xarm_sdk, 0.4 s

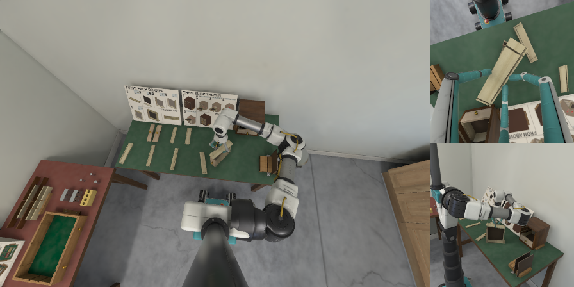R 433 15 190, -4 -1 -100, 70 71 -3, 39, tips 0 -34 199, 13 17 196, -14 17 196. Base. Camera 37 0 1182, 39 5 -92, 12 -99 0
arm.set_servo_cartesian([433.1, 15.1, 189.9, -178.1, -1.0, 135.4])
arm.set_gripper_position(189)
arm.move_thumb(0.0, -34.5, 198.7)
arm.move_index(13.4, 16.5, 196.1)
arm.move_middle(-13.9, 16.6, 196.4)
base.move(0.0, 0.0, 0.0)

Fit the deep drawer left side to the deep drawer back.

arm.set_servo_cartesian([433.9, 14.1, 188.7, -178.2, -1.0, 136.4])
arm.set_gripper_position(118)
arm.move_thumb(0.0, -11.9, 193.7)
arm.move_index(5.4, 1.6, 192.1)
arm.move_middle(-5.0, 2.5, 192.4)
base.move(0.0, 0.1, 0.0)
